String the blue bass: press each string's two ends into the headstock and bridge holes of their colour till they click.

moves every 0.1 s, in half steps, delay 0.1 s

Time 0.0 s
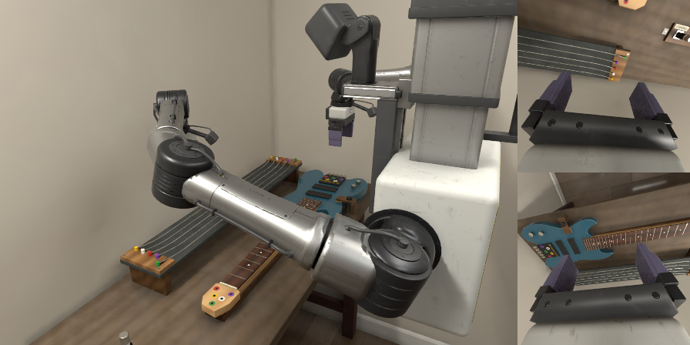C523 R560598537500600500449500414094e641558547 L443599485500600500449500414094e461566407

hold
B500496501
B500485505
B500469509
B500455513
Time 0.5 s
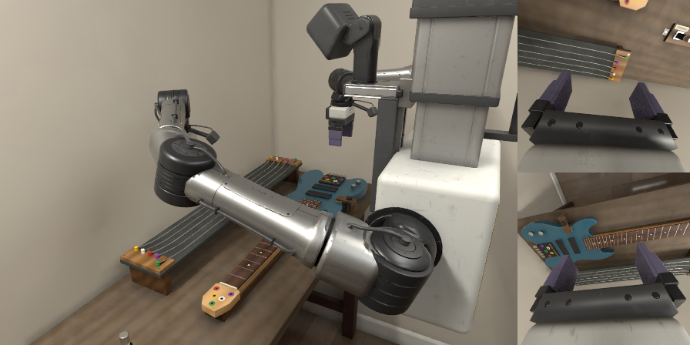C523 R560598540500600500450500414094e641558549 L444599486500600500450500414094e462566408

B499445516
B498439518
B498438518
B498443517
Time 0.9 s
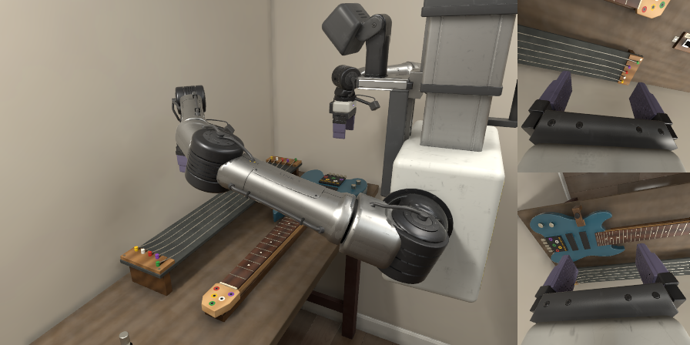C523 R567598559501600500454500411094e646558569 L453599500500600500454500411094e474566421

B497452515
B497464512
B498478507
hold
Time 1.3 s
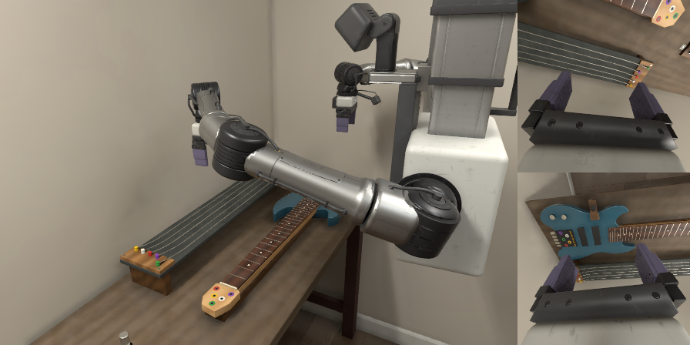C523 R572598574501600500457500410094e651558590 L460599511500600500457500410094e485566434

hold
hold
hold
hold
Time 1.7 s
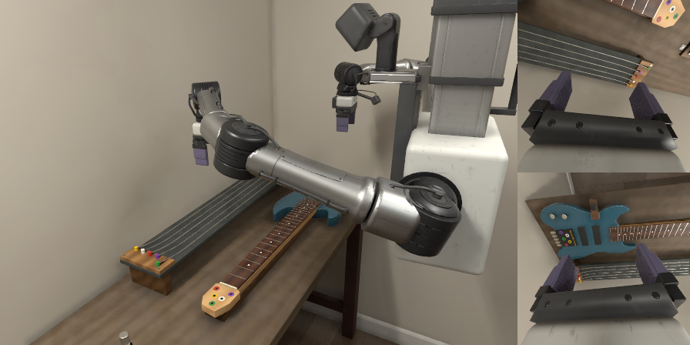C523 R572598574500600500457500410094e651558592 L460599511500600500457500410094e486566435

hold
L500506493500508503500
L500512483499520506500
L500524466495538511500
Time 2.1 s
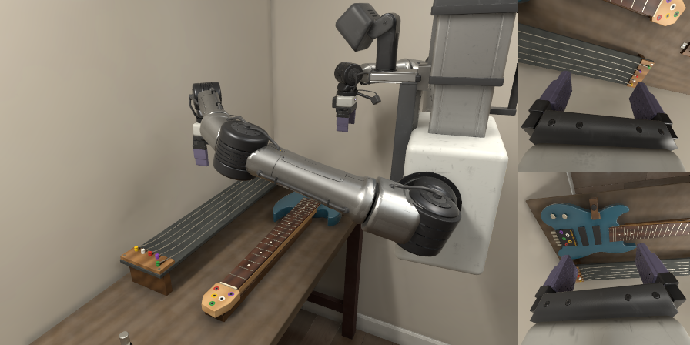C523 R572598575501600500457500410094e651558592 L460600510499600500454499411094e486566434

L500536453493556515500
L500546438489570518500
L498550430484580519500e483508426
L498552427480584520500
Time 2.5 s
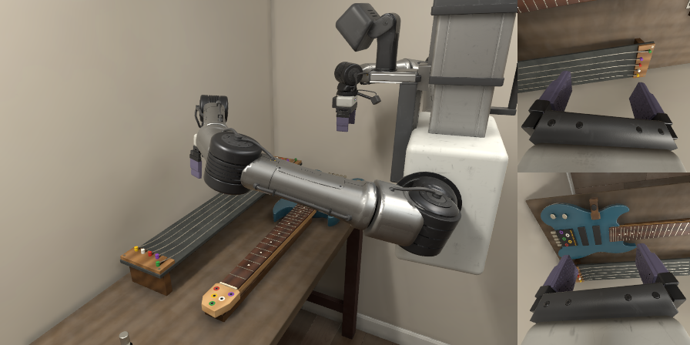C523 R572598575500600500457500410094e651558592 L460608500487599497422487439094e482569423

L498554427475582521500
L500554428473582520500
L500552428469582518500e496508436
L498552427465580516500e498506437
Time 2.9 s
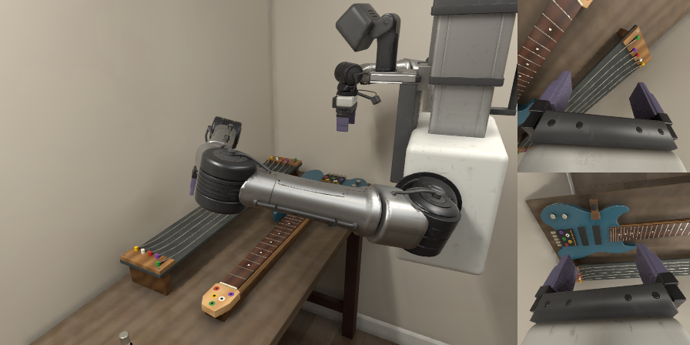C523 R572598575500600500457500410094e651558592 L460619484469595493405468497094e480571408

L498552427462576516500e500506443
L500552428459576515500e503506446
L501550427456574515500e505504449
L500550426451572514500e505504456
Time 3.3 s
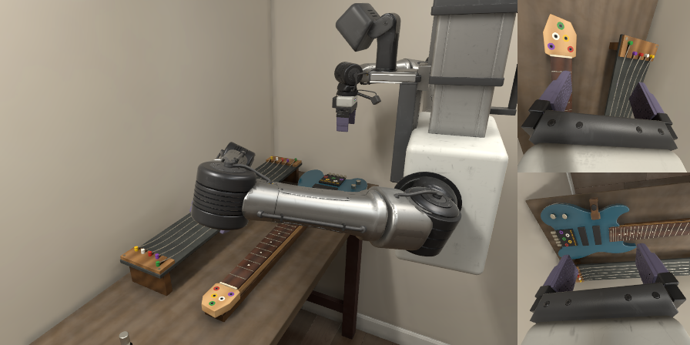C523 R572598575500600500457500410094e651558592 L460630469453587489425466556094e480573396

L500550428449570512500e506502461
L500546436451562511500
L501540444457552509500
L500528460468536506500
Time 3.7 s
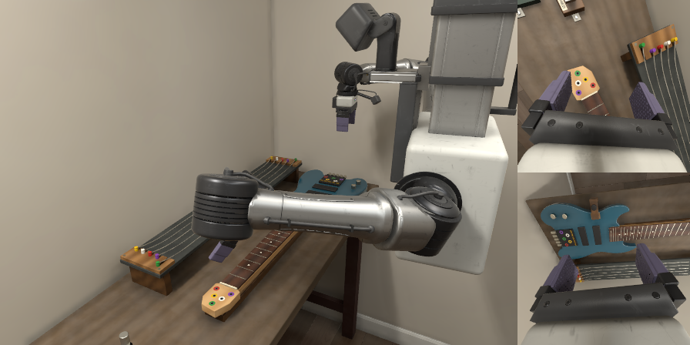C523 R572598575500600500457500410094e651558592 L460640455439578486463488592094e481573387

L499516476479522505500
L499506488490510503500
hold
hold
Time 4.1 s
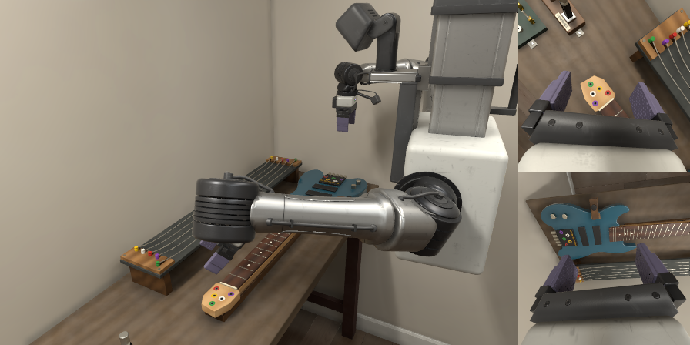C523 R572598575500600500457500410094e651558592 L460643450435574485478500597094e482574384

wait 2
R499500498498502501500
R496502495494504505500e504502499
R492502493490506507500
R490502490485508511500e510504497
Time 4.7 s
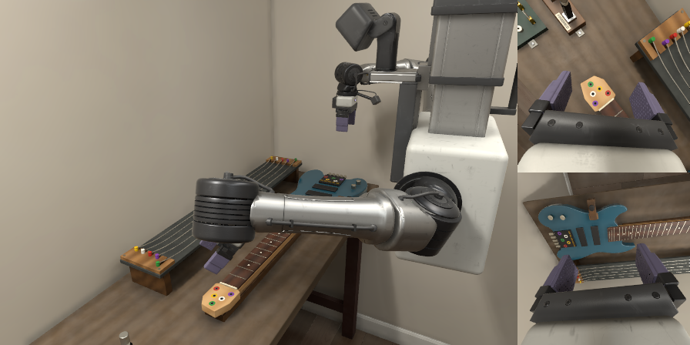C523 R571598574498600497456497410094e652558592 L460643450435574485477500597094e482574384

R488504487481510514500e515508497
R484502485477514517500e518508497
R480500483473518520500e518512497 L500500500
R475496483469520522500e522514496
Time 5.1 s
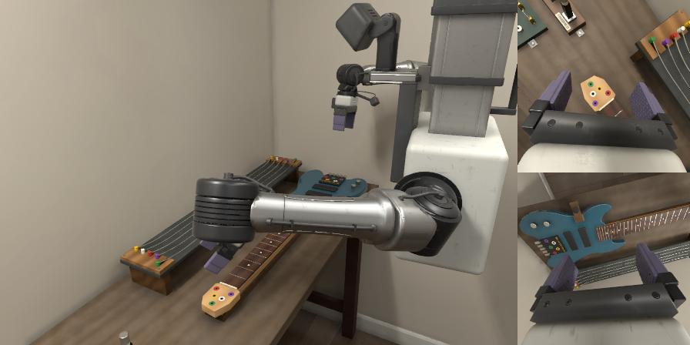C523 R568599571487598483449479416094e654560591 L460643450435574485477500597094e482574384

R471492484464524526500e522516496
R467486485461528528500e526518496
R463478490457532529500e525522497
R459474495454534531500e523526498
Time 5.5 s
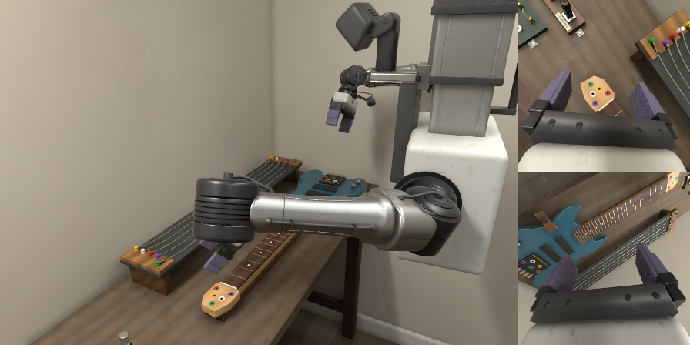C523 R562597568465586464442449436094e659563590 L460643450435574485477500597094e481574384

R456466505450538534500e523528498
R455462516448542533500e523530498
R456458527445546533500e520530497
R458456541442550532500e520532497
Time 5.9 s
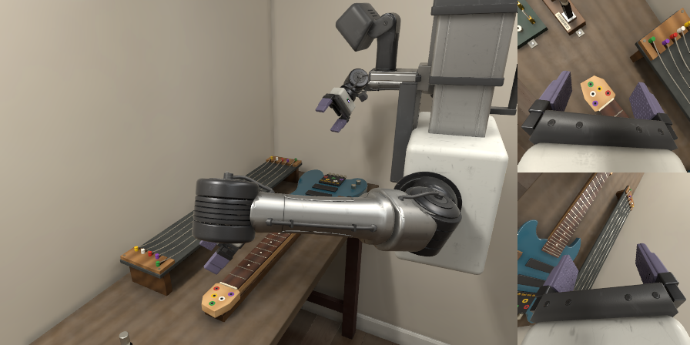C523 R553590570435558451445419477094e664568590 L460643450435574485477500597094e481574384

R460456557439552532500e520538500
R464460573438554530500e516538501
R471466586437556526500e511538502
R478478598436560524500
